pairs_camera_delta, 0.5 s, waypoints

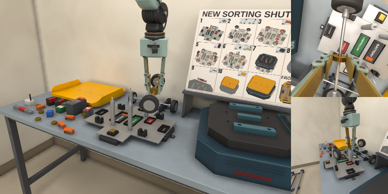R 43 -43 978, 1 91 41, -98 -7 17, 37. Base. Camera 510, 3 -94 -34

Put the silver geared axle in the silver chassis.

position x=-9 y=+111 z=-5 rotation rx=-4.4 ry=+14.8 rz=+8.4 grip=-12 | base forward=+0 left=+0 turn_left=+0.0
